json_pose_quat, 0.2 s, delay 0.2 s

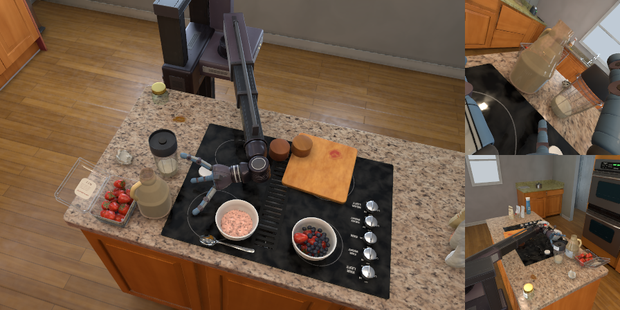R 123 -825 107, -91 -36 -19, -39 92 10, 142, tips 0 -112 126, 90 52 134, -78 45 143. Camera 444 -1461 1172, -16 59 -79, 96 28 2
{"arm": {"position": [0.123, -0.825, 0.107], "rotation": [0.631, 0.185, -0.749, 0.087], "gripper": 0.142, "thumb": [0.000, -0.112, 0.126], "index": [0.090, 0.052, 0.134], "middle": [-0.078, 0.045, 0.143]}}

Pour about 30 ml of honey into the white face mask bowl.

{"arm": {"position": [0.067, -0.845, 0.090], "rotation": [0.607, 0.206, -0.765, 0.058], "thumb": [0.000, -0.111, 0.127], "index": [0.090, 0.052, 0.133]}}
